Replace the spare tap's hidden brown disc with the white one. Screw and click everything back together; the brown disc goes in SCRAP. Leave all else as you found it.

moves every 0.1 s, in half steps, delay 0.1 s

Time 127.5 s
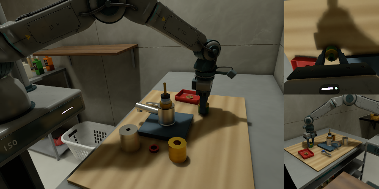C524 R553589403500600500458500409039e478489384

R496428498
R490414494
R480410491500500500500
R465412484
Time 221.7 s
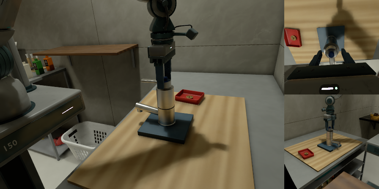C524 R514552385500600500458500409065e444441377

R495436503
R484430508
R467432515
R447442525
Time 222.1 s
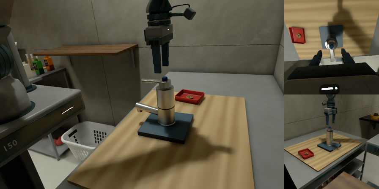C524 R512538387500600500458500409065e437437377

R434452530
R434462530
R445472526
R460482519
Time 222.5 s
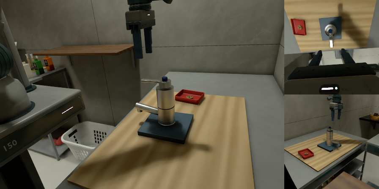C524 R498528393500600500458500409065e423430377

R474488511
R487494505
R496498500
hold
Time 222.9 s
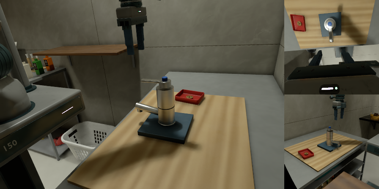C524 R493526395500600500458500409065e417428377

hold
hold
hold
hold
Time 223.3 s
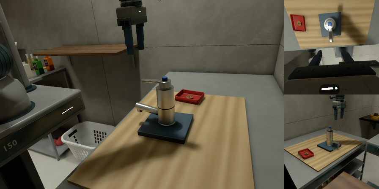C524 R493526395500600500458500409065e417428377

hold
hold
hold
hold
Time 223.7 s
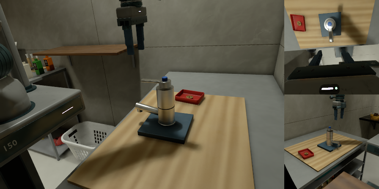C524 R493526395500600500458500409065e417428377

done
